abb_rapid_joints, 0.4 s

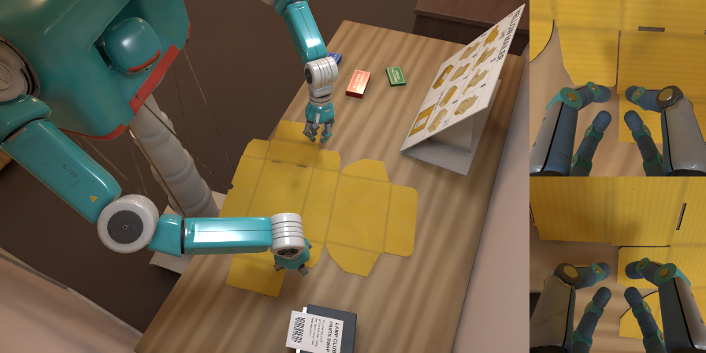R joints 46 25 -48 50 60 -72 -28, 526 -233 65, -1 13 -99, 61 79 9, 24, tips 0 -19 124, 19 0 123, 0 19 124, -19 0 123. L joints 52 31 -75 70 -110 60 -79, 476 155 65, 3 -17 -99, -61 -79 12, 25, tips 0 19 123, 19 0 123, 0 -19 123, -19 0 123. Torso joints 614. Base. Camera 665 -523 939, -28 47 -83, 93 35 -12
T_ROB_R: MoveAbsJ [46.0,24.8,-48.2,50.2,59.8,-72.2,-28.5], vmax, fine, tool0;
T_ROB_R: g_MoveTo 24.3;
T_ROB_R: Set_thumb [0.0,-18.8,123.5];
T_ROB_R: Set_index [19.1,0.0,122.9];
T_ROB_R: Set_middle [0.0,18.9,123.5];
T_ROB_R: Set_ring [-18.8,0.0,123.1];
T_ROB_L: MoveAbsJ [51.7,30.7,-74.5,69.9,-110.2,59.6,-78.6], vmax, fine, tool0;
T_ROB_L: g_MoveTo 24.5;
T_ROB_L: Set_thumb [0.0,19.2,123.1];
T_ROB_L: Set_index [18.6,0.0,123.3];
T_ROB_L: Set_middle [0.0,-18.7,122.8];
T_ROB_L: Set_ring [-18.6,0.0,123.3];
Set_torso [614.1];
Set_base [0.0,0.0,0.0];

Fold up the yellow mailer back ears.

T_ROB_R: MoveAbsJ [46.6,23.6,-47.0,48.0,61.5,-71.5,-30.4], vmax, fine, tool0;
T_ROB_R: g_MoveTo 24.5;
T_ROB_R: Set_thumb [0.0,-18.9,123.5];
T_ROB_R: Set_index [19.7,0.0,123.3];
T_ROB_R: Set_middle [0.0,18.5,123.4];
T_ROB_R: Set_ring [-19.0,0.0,123.1];
T_ROB_L: g_MoveTo 24.4;
T_ROB_L: Set_thumb [0.0,19.0,123.0];
T_ROB_L: Set_index [18.9,0.0,122.7];
T_ROB_L: Set_middle [0.0,-19.1,122.9];
T_ROB_L: Set_ring [-18.9,0.0,122.7];
